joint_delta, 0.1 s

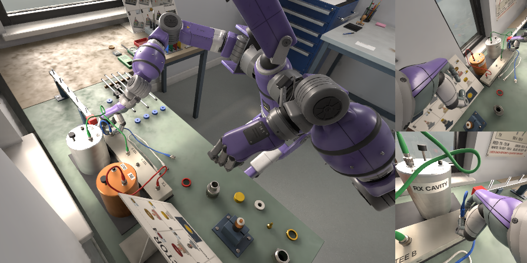R joints 138 37 -124 91 -128 40 -64, 684 -138 43, 20 40 -90, 90 -44 0, 3, tips 18 34 106, 19 58 107, 7 44 65, -10 42 58. L joints 140 73 -62 110 95 -92 34, 474 289 317, -2 -14 -99, -99 14 0, 13, tips 17 -27 106, 17 -67 107, 7 -44 74, -10 -40 66. Torso joints 279. Base. Camera 713 503 720, -38 -57 -73, -88 45 11

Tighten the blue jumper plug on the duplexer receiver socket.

R492491509505482543550497t502517491i503484491m500500500r500500499 L500500500499500500499500i500500500m500500500r500500499
